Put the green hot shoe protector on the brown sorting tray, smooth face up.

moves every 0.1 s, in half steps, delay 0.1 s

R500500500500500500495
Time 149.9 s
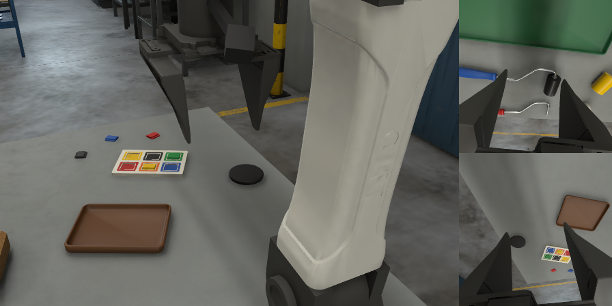C528 R499554360499600500407499462075 L351564335501600501408501462075

R497502512500502500500
R491508527502506500492
R479516556504512500500
R467524587508518501492
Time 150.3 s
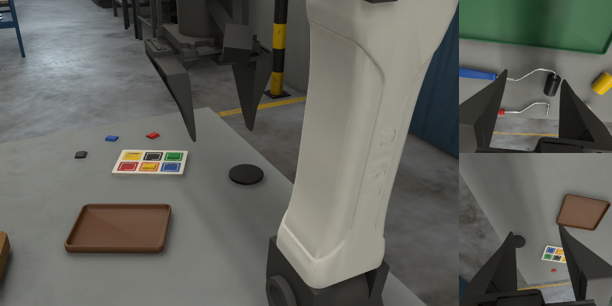C528 R499555361500600500412500452062 L351564335501600501408501462075

R456532613510524501500
R450538629514526502491
R447540637514528502500
R446542641514528502492
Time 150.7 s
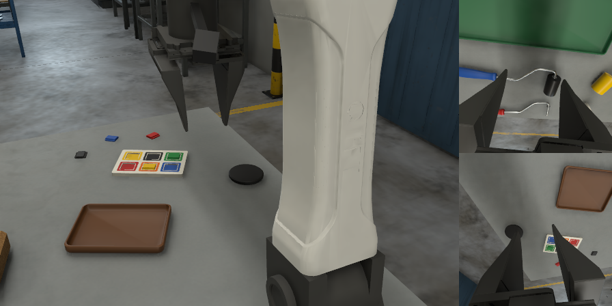C528 R493559376499600501404500471045 L351564335501600501408501462075

R448544641514530502500
R451550639512530501495
R454558629512530501500
R455566617512530501500
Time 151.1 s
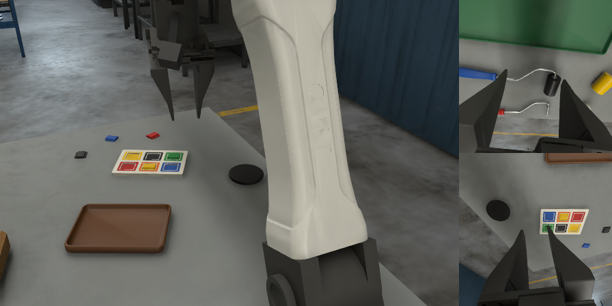C528 R485566397499600507401500483032 L351564335501600501408501462075

R462572600510528501500
R467574585510528501500
R476568566510524501500
R484556548508520499500
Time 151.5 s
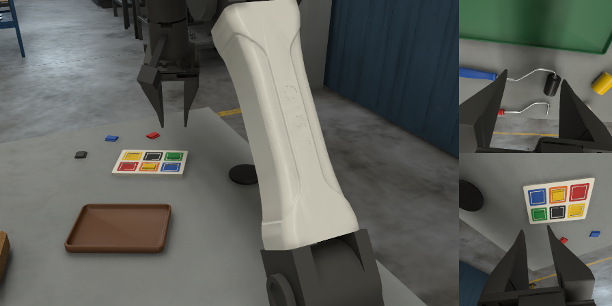C528 R480577411499599510400500495032 L351564335501600501408501462075

R490538533508516501500
hold
hold
R499506510
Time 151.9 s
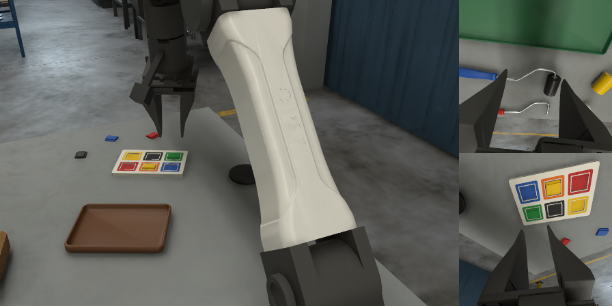C528 R478582415500599513400500501032 L351564335501600501408501462075

hold
R501508504
R504514500
R506522499500504500500
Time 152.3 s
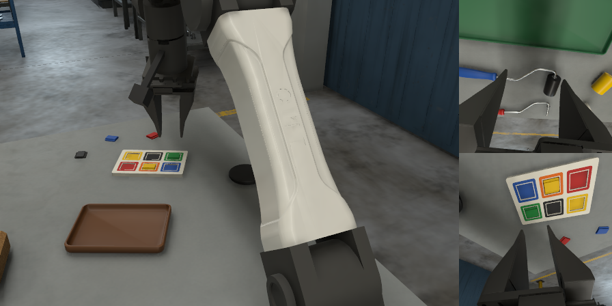C528 R478583416500599513400499502032 L351564335501600501408501462075

R504528500
R501528504504506502500
R499528508
R497522510
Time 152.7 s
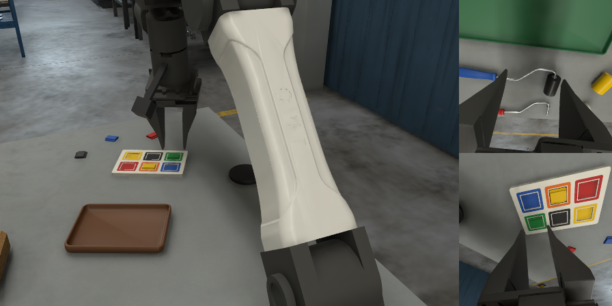C528 R479587414500599511400500503032 L351564335501600501408501462075

R495514511
R495506511
hold
hold
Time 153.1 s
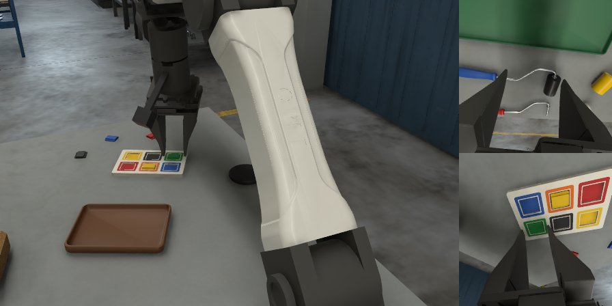C528 R479590415500599512400499504032 L351564335501600501408501462075

R497498506
hold
R500500504502502502500
R500502502502502502497
R498504500502502502497
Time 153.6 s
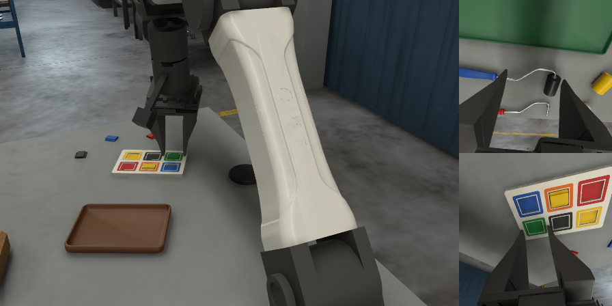C528 R479590415500599513400499504031 L351564335501600501408501462075

R498502500502502502497
hold
R500500502502502500497
hold
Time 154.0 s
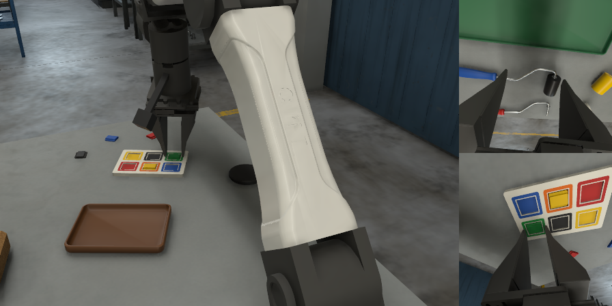C528 R479591415499599514400499504023 L351564335501600501408501462075

R500500502500502500497
hold
R500500502500502500497
hold
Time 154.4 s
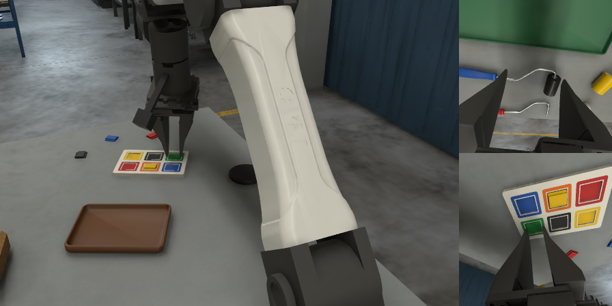C528 R479591415499599514400498504019 L351564335501600501408501462075

R500502500500502500497
hold
R500502500500502500497
R500502500500502500497
R500502500500502500497
R500502500500502500497
R500502500500502500497
R500502500500502500497
R500492500500500500497
R500478498500494500497
R494458481500488500497
R487438454500480500497
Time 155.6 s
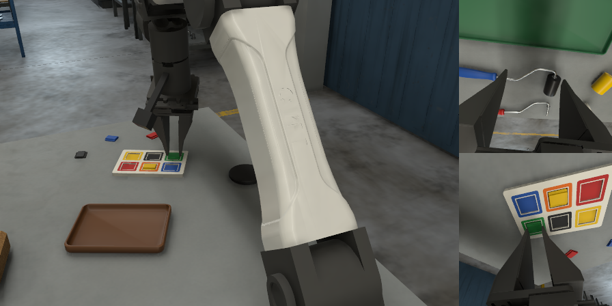C528 R478590415499599514400498504018 L351564335501600501408501462075

R482434417498476500500
R478446382496472500500
R479464362496472500500
R475478360496472500500
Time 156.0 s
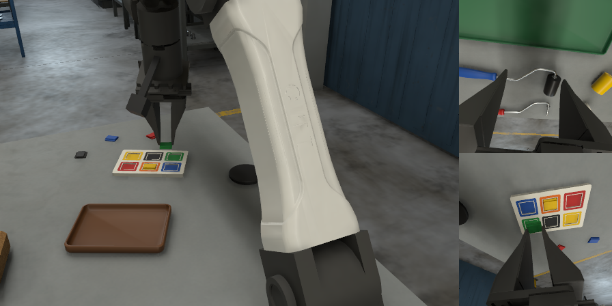C528 R476581406497599515400498494018 L351564335501600501408501462075

R470490365500472500500
R464502371502474502497
R465516379504476502497
R467530391503478504497
